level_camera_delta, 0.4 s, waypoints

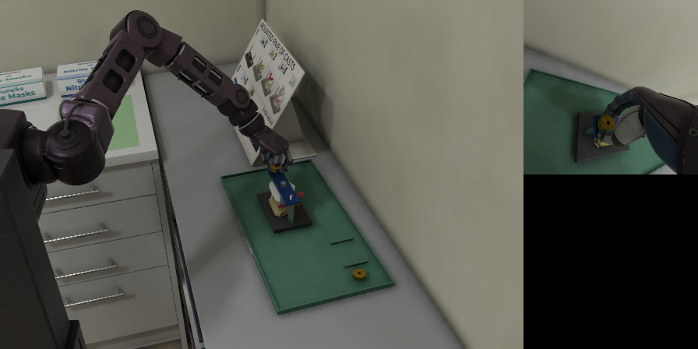R 12 797 1179, 0 100 0, 95 0 -31, 21, tips 12 22 104, 20 55 105, 5 55 105, -8 34 48, -18 33 44. Base. Camera 903, -2 57 82, 100 3 0

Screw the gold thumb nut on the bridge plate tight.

R499499500500605500486t501515496i499493498m500495498r500500500l500501499 B500500500
